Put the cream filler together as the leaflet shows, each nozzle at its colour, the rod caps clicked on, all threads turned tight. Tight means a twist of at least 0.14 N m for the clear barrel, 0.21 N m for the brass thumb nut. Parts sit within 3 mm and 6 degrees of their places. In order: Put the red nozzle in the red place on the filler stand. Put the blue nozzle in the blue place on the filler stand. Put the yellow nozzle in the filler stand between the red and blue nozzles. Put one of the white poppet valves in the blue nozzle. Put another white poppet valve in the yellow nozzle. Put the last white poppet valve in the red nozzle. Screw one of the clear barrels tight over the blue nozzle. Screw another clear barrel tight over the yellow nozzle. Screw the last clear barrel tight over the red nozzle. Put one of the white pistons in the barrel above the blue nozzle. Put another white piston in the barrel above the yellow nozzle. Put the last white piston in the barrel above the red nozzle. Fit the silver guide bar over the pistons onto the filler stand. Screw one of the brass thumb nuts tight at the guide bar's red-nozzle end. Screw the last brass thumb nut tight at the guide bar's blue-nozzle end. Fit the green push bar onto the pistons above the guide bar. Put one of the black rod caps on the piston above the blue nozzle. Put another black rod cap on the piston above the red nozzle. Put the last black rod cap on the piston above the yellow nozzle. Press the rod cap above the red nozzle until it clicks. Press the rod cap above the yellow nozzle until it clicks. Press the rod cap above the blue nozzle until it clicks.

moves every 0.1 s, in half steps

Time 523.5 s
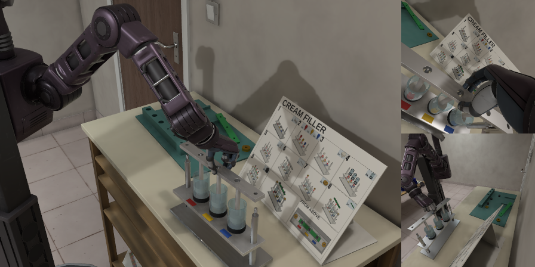C532 R513657460500600500584500555024t511520604i520557605m506558605r491536547l482535542e454572479

R499506503
R499516503
R499520503
R496518502
R496510502
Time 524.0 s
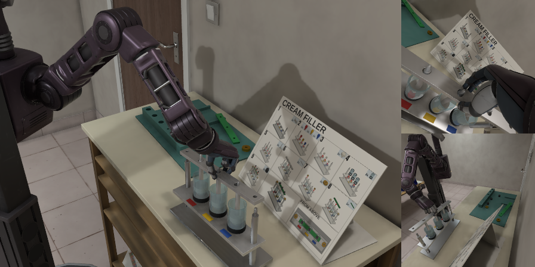C532 R513661460500600500584500555024t511520604i520557605m506558605r491536547l482535542e455574477

Rt506529489
R499498503
hold
hold
R499470503
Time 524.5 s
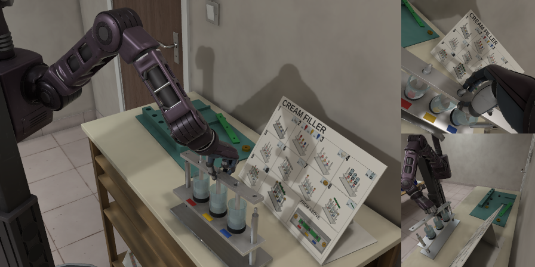C532 R513661460500600500584500555024t512520604i520557605m506558605r491536547l482535542e455574477

R499448503
R497452504
hold
R498496501
hold
